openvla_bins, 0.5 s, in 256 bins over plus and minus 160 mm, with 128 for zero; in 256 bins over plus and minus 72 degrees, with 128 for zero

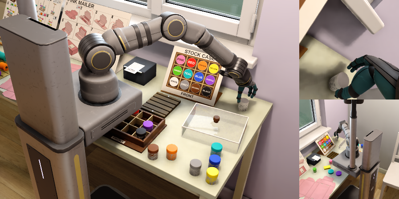R 400 -8 1456, -2 81 59, 81 -33 49, 58, tips 12 4 104, 17 74 105, 3 75 105. Base. Camera 894, 2 -81 -58

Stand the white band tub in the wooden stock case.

127 134 132 127 127 129 61 128 131 128 129 122 128 128 117 128 128 128 128
